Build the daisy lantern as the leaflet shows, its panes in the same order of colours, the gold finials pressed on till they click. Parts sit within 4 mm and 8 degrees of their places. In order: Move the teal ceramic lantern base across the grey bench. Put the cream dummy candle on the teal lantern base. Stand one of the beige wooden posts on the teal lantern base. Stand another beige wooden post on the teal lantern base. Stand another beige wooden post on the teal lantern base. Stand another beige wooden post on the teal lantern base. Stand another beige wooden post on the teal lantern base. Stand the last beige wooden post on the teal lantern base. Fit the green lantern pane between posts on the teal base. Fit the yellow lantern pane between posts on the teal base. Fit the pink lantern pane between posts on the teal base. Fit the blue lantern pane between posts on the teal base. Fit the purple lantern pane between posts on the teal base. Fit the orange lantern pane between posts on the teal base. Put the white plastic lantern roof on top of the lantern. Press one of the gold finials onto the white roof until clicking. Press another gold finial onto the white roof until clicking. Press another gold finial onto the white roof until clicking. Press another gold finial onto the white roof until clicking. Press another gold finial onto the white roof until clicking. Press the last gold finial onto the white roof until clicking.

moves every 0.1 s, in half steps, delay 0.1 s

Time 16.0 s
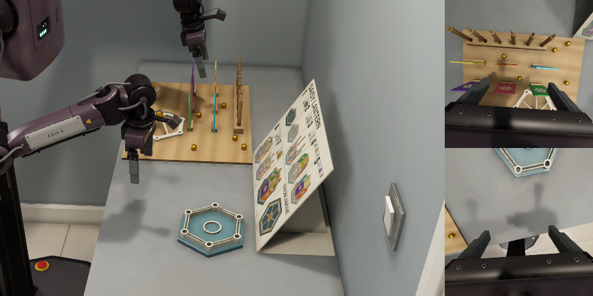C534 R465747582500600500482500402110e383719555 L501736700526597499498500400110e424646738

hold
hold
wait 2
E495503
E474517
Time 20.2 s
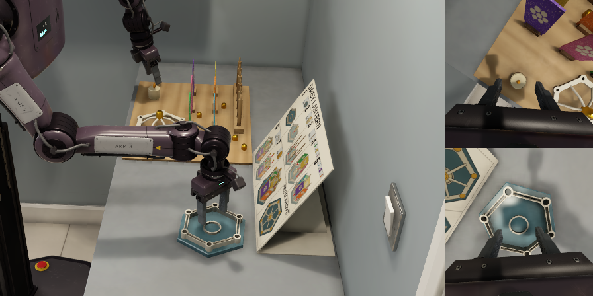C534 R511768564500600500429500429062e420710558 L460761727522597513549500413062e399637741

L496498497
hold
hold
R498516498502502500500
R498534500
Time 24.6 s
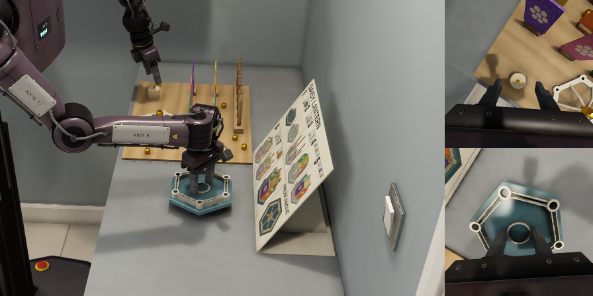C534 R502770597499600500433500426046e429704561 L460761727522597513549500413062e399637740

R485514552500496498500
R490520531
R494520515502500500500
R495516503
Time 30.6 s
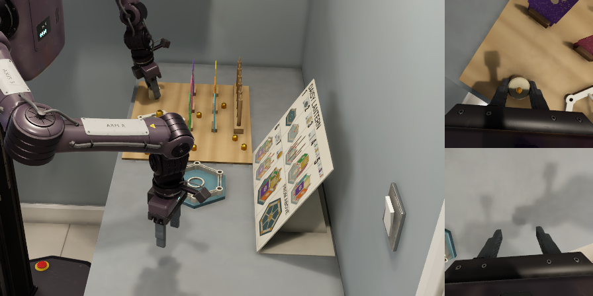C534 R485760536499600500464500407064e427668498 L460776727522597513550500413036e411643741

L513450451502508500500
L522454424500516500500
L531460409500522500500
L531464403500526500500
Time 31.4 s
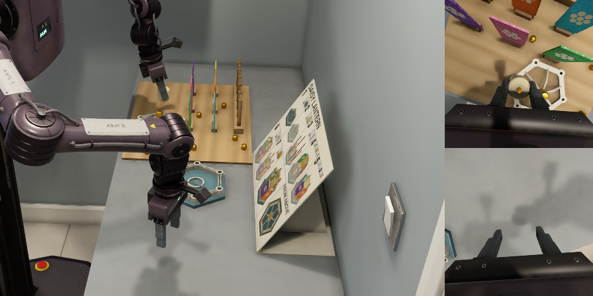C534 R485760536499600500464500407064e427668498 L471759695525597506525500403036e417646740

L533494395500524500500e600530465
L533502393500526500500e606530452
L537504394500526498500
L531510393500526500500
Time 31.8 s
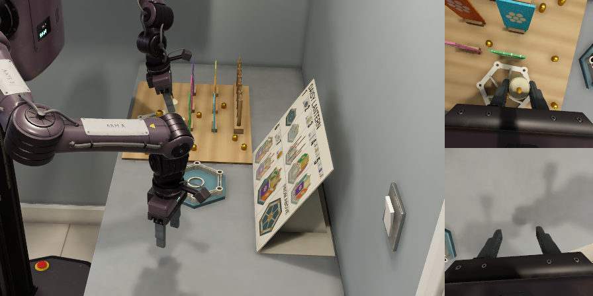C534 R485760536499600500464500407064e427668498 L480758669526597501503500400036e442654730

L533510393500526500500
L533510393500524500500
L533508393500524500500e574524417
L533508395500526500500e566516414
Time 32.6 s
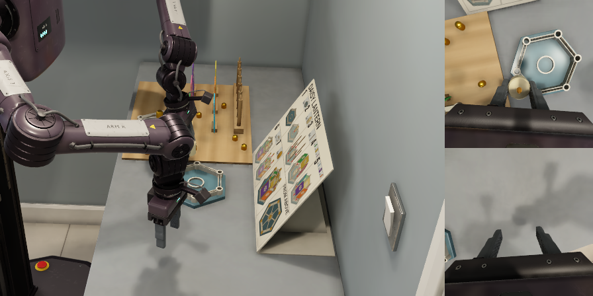C534 R485760535499600500464500407064e426667498 L495763623524597492466500406036e470664695

L519508438500516498500
L512512455500510500500
L508512473
L504512488
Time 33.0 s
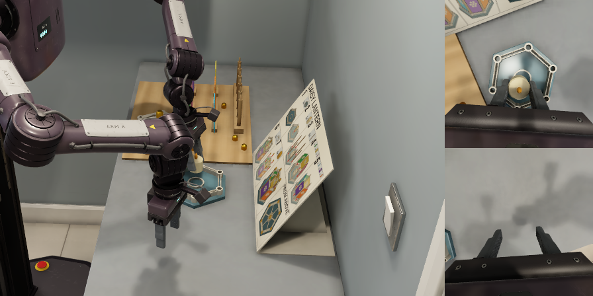C534 R485760535499600500464500407064e426667498 L499765611523597490457501410036e473666686

L500510498
hold
hold
hold
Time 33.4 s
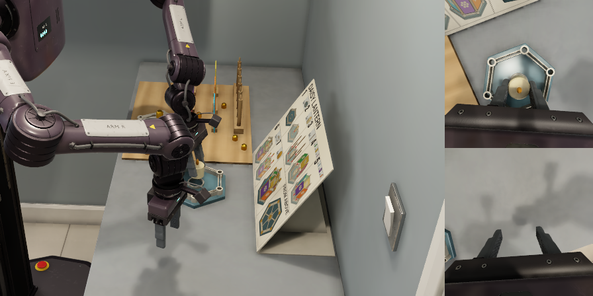C534 R485760535499600500464500407064e426667498 L500767609523597489457500410036e473667684

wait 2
L499498504
hold
L497498504
hold
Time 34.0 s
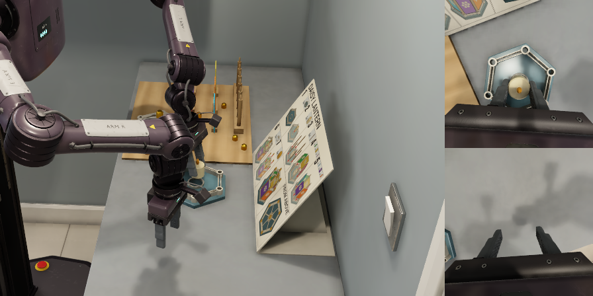C534 R485760535499600500464500407064e426667498 L500767609523597489457500410036e473667684

hold
hold
L496504501
L494508501
L496508501
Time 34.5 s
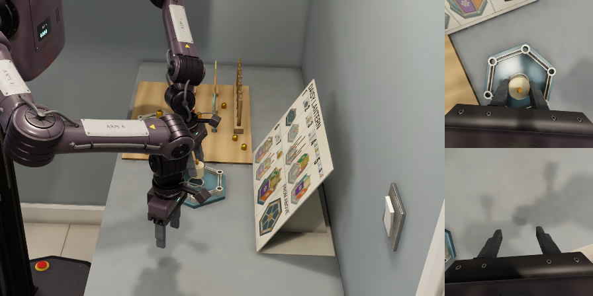C534 R485760535499600500464500407064e426667498 L499768610523597489457500410036e473667684

L498508500
L498508500
L498508502
L500508502
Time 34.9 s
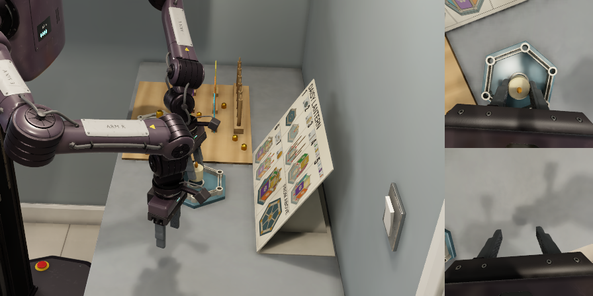C534 R485760535499600500464500407064e426667498 L499770609523597489457500410036e473669683

L498508502
L498508502
L498508502
L498508502
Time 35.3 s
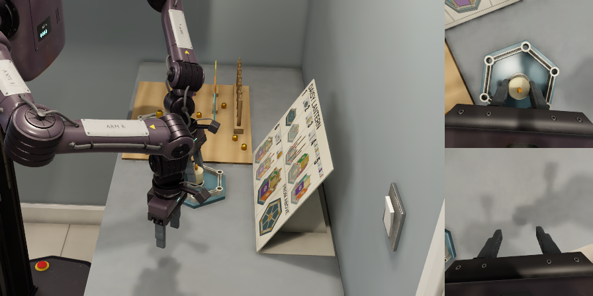C534 R485760535499600500464500407064e426667498 L499772609523597489457500410036e472670683

L498508502
L498508502
L498508502
hold
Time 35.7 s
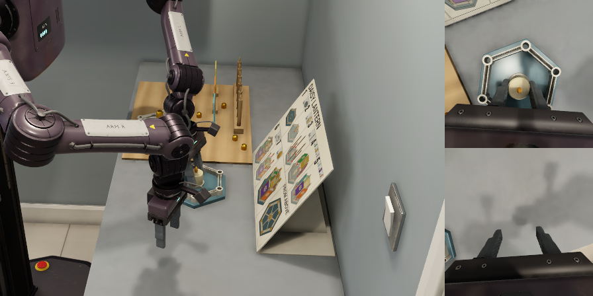C534 R485760535499600500464500407064e426667498 L499775609523597489457500410036e472671683

hold
hold
L500500502500500500514
hold
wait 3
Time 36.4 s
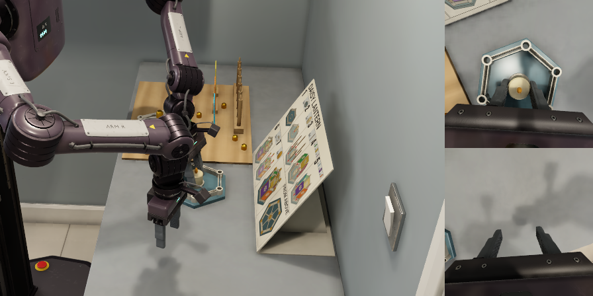C534 R485760535499600500464500407064e426667498 L499775609523597489457500410050e472671682

hold
L498486502
L498458502e507478507
L503434510500498500500e510464517
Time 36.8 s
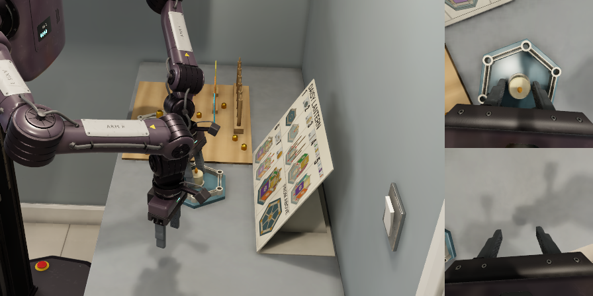C534 R485760535499600500464500407064e426667498 L499773609523597489457500410050e472671683

L510426530500494500500e504462533
L519432553500490500500e495464548
L530450577500486500500e488468557
L536464590500486500500e481472562
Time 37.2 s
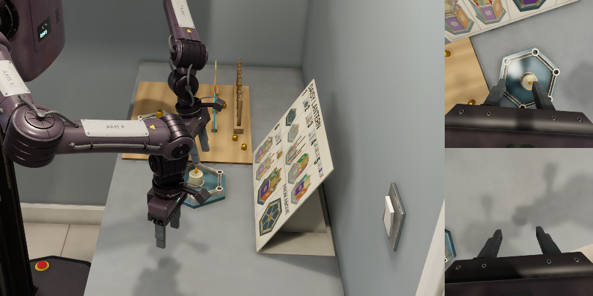C534 R485760535499600501464500407064e426667498 L503758617524597490462500408050e472663690

L540470594500486500500e475476563
L540472594500484500500e474476557
L540472594500484500500
L538472594500486500500
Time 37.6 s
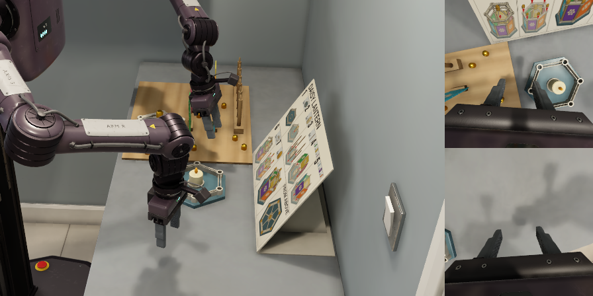C534 R485760536499600500464500407064e426667498 L512752638525597493473500404050e467657705

L539470596500486500500
L539470596500484500500
L538472594500484500500e476482531
L536472590500486500500e481480524
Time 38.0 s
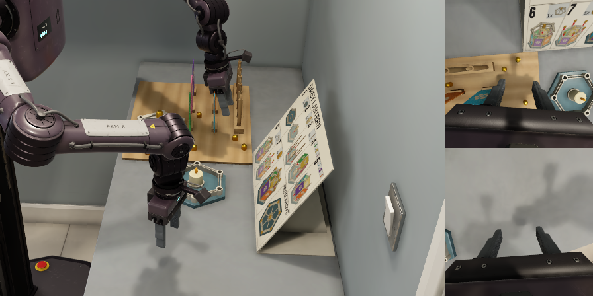C534 R485760536499600500464500407064e426668498 L521746659525597495484500401050e460653716

L535474582500488498500
L529482569502490498500
L523492556502492500500
L515502540500494500500
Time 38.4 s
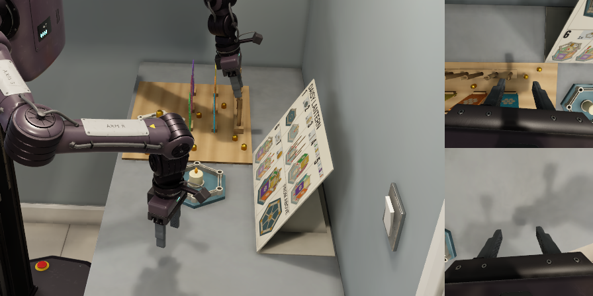C534 R485760536499600500464500407064e426668498 L529741677526597498493500400050e454649721

L507514523
L503518510
hold
hold
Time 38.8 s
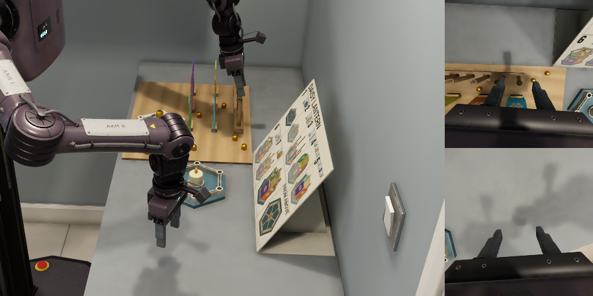C534 R485760536499600500464500407064e426668498 L530744681526597499494500400050e454650721

L496498497
hold
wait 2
L497498495
hold
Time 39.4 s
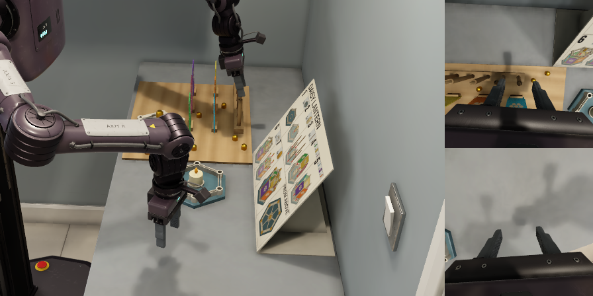C534 R485760536499600500464500407064e426668498 L530744681526596499494500400050e454651721

hold
hold
L498520500500500500484
L498544500
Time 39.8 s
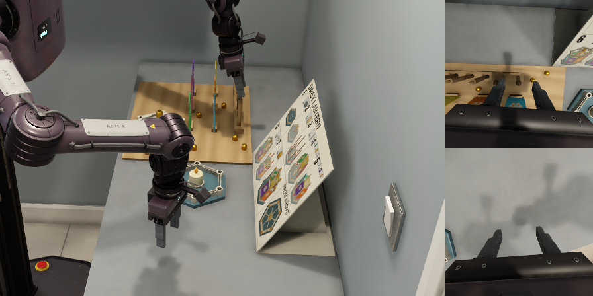C534 R485760536499600500464500407064e426668498 L530744680526596499494500400050e454651721

L496552499
L498546500
L498538500e514510484
L496528499
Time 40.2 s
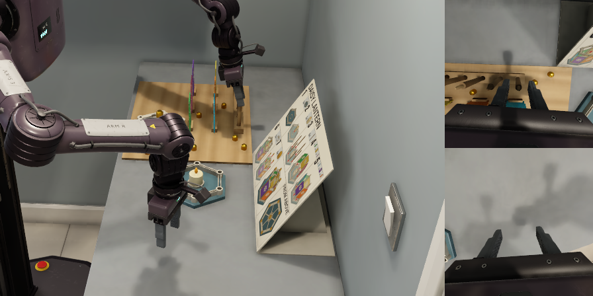C534 R485760536499600500464500407064e426668498 L530756680526597499494500400034e456655719

L498520500
L496518499
L498508498
hold
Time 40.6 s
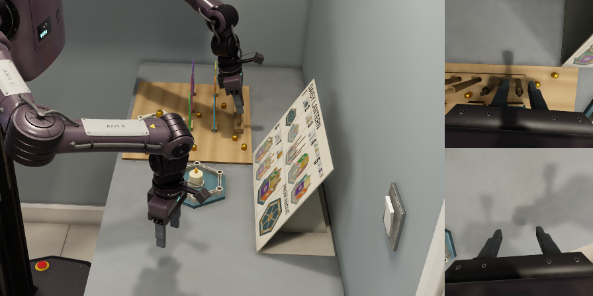C534 R485760536499600500464500407064e426668498 L530760680526597498494500400034e457656718

L498498500
hold
L498498502500500500466
hold
hold
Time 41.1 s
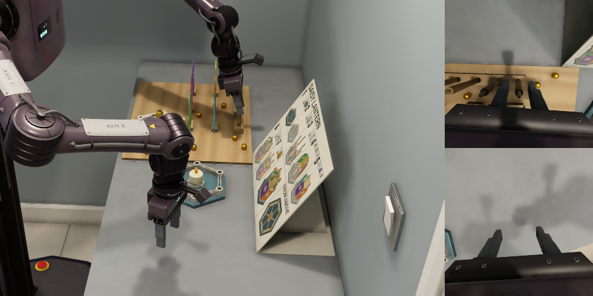C534 R485760536499600500464500407064e426668498 L530761680526597498494500400034e457656717

hold
hold
hold
L496492497
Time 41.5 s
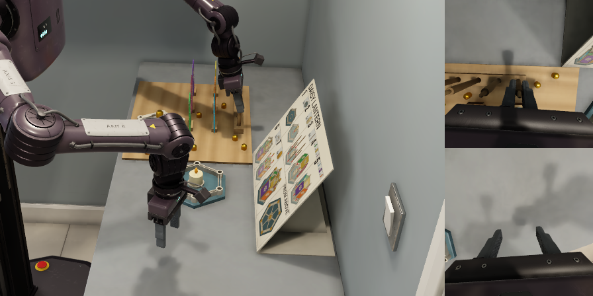C534 R485760536499600500464500407064e426668498 L530761680526597498494500400011e457656717

L496468497
L497442495
L489440476500502500500
L482452453500504500500
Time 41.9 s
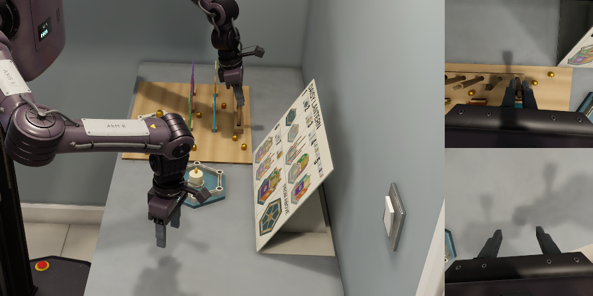C534 R485760536499600500464500407064e426668498 L530753679526596498494500400011e456654719

L475470430500508500500
L470486413502512500500
L467496405502512500500e533502464
L465496402500512500500e536502457
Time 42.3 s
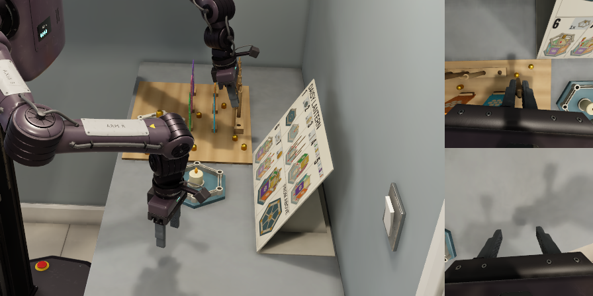C534 R485760536499600500464500407064e426668498 L524748663526596497487501401011e458653717

L463494402498514500500e535504454
L463496402498514500500
L463496402500512500500
L465494400500512500500
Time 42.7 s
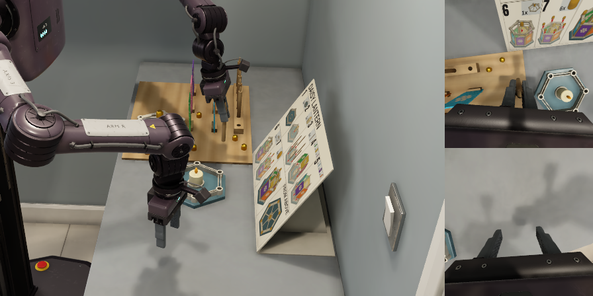C534 R485760536499600500464500407064e426667498 L516747639526596494477500403011e467654706

L465496400500514500500
L465496402500514500500e534504430
L463496402500512500500
L463496404500512500500
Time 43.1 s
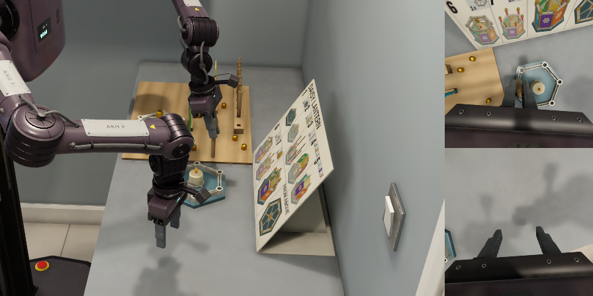C534 R485760535499600500464500407064e426668498 L510746620525596492468500405011e472656695

L464500408500512500500
L468504413500512500500
L472510425500510500500e510512431
L478514438498508500500e506506442
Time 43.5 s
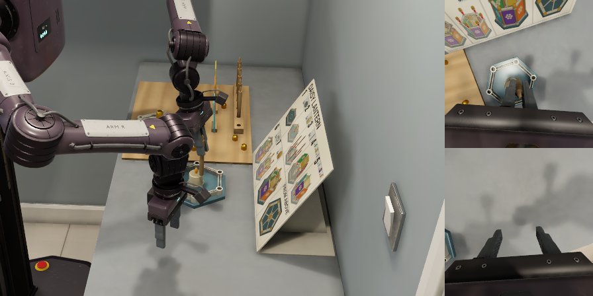C534 R485760535499600500464500407064e426668498 L502747600524597490460501408011e477658679

L484516455498506500500e502510458
L488516472498504500500e498516469
L492516487e498510482
L495514495e498510488
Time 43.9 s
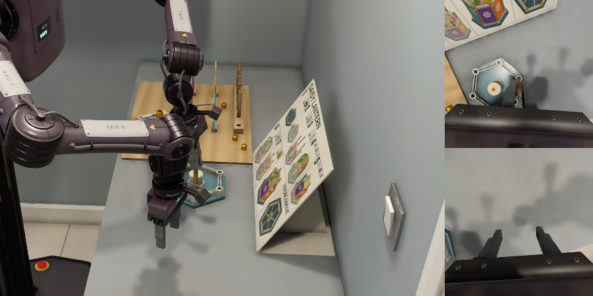C534 R485760535499600500464500407064e426668498 L499751590524597489456500410011e477661669

Le499506494
hold
hold
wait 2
L499500504
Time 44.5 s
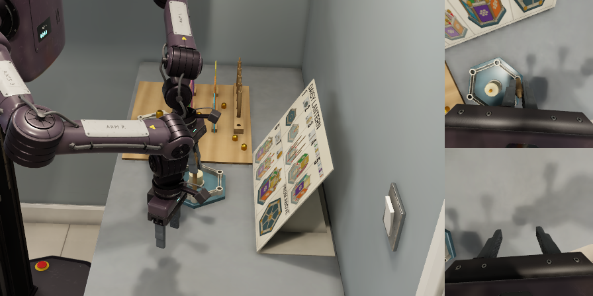C534 R485760535499600500464500407064e426668498 L499752590524596488456500410011e477661668

L499500506
hold
L497498504
hold
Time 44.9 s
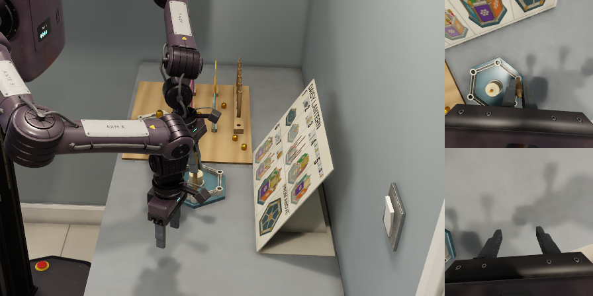C534 R485760535499600500464500407064e426668498 L499753590524596488456500410011e477661669

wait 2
L500502502
L500508502
L497510504
L497510504
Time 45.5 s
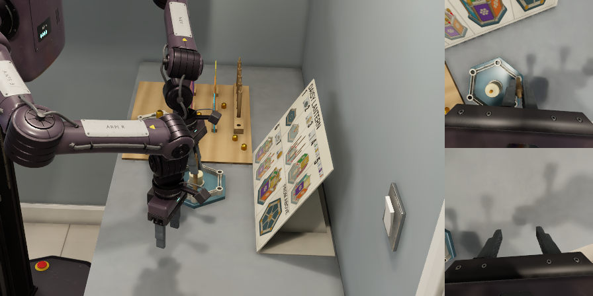C534 R485760535499600500464500407064e426668498 L499754590524596488456500410011e477662669

L498510502
L498510502
L498510502
L498510502
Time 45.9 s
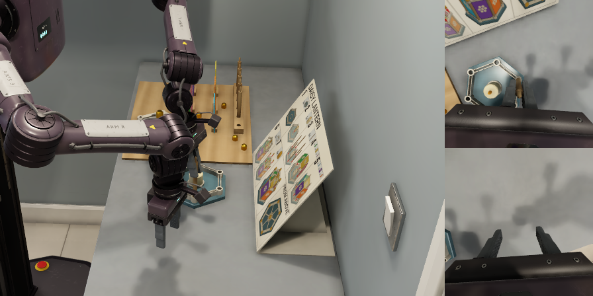C534 R485760535499600500464500407064e426668498 L499756590524596488456500410011e477663668

L497510504502500500500
L497510504
L497510504
L499508504
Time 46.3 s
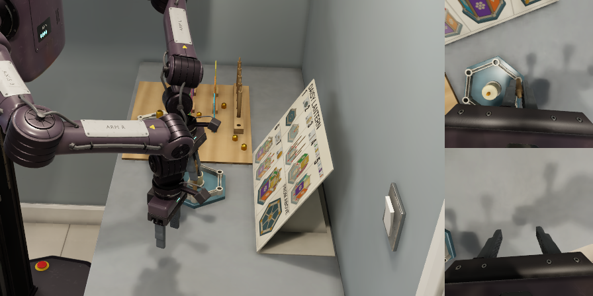C534 R485760535499600501464500407064e426668498 L499759590524597489456500410011e476665668

L497506504
L497502504
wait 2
L497500504500500500523
hold
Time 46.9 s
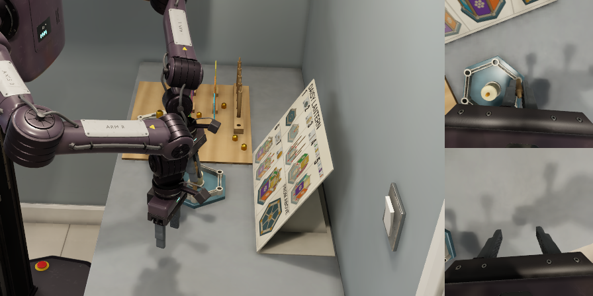C534 R485760535499600500464500407064e426668498 L499760590523597489456500410011e476665668

hold
hold
hold
hold
hold
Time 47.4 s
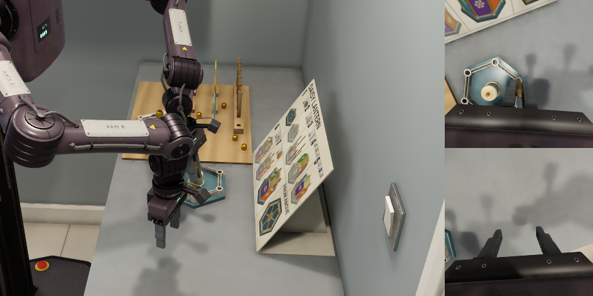C534 R485760535499600500464500407064e426668498 L499760590524596489456500410015e476665668

hold
L500482500
L500452500
L499430506e509464509
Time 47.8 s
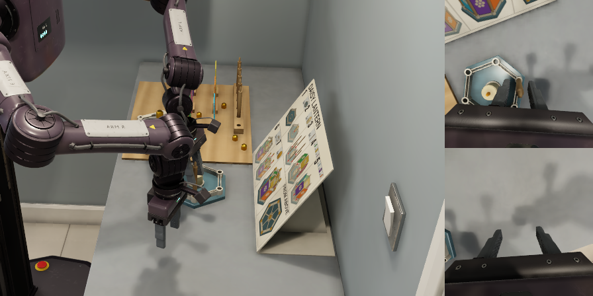C534 R485760535499600500464500407064e426668498 L499759590523597489456500410034e476665668

L502424516e508460515
L508436533500498500500e504468529
L515456555500494500500e500476546
L522476578500490500500
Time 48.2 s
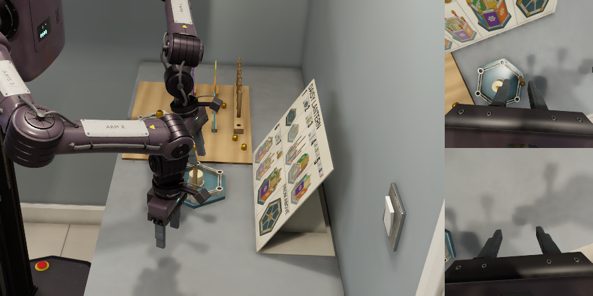C534 R485760535499600501464500407064e426667498 L501743595524597489457500410034e477656676

L526488592500486500500
L527494601500486500500
L528496603500486500500
L529498601500486500500e474488569
